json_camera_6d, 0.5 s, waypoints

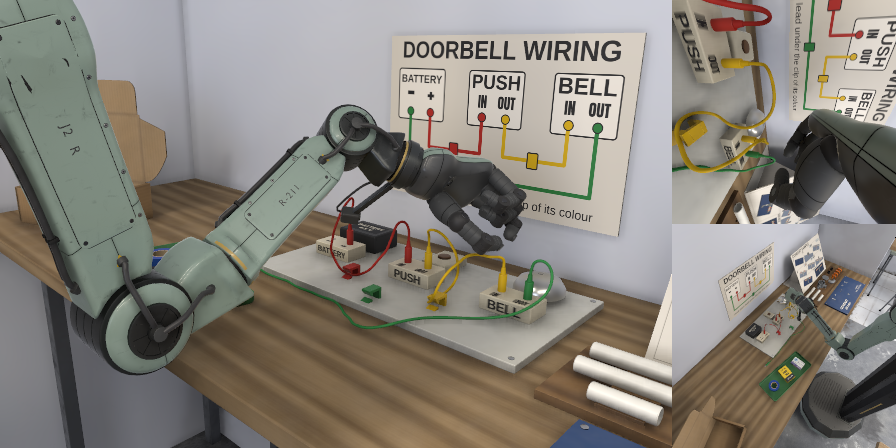R 234 26 810, 64 70 -31, 66 -30 69, 11, tips 22 35 129, 23 77 131, 8 53 90, -14 48 80. Camera 377, 0 -96 -29
{"arm": {"position": [0.234, 0.026, 0.810], "rotation": [-0.389, 0.648, 0.655, 0.660, -0.300, 0.689], "gripper": 0.011, "thumb": [0.022, 0.035, 0.129], "index": [0.023, 0.077, 0.131], "middle": [0.008, 0.053, 0.090], "ring": [-0.014, 0.048, 0.080]}}

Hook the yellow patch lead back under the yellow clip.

{"arm": {"position": [0.140, 0.050, 0.811], "rotation": [-0.518, 0.627, 0.582, 0.591, -0.229, 0.773], "gripper": 0.011, "thumb": [0.022, 0.035, 0.129], "index": [0.023, 0.078, 0.131], "middle": [0.008, 0.053, 0.090], "ring": [-0.014, 0.048, 0.080]}}
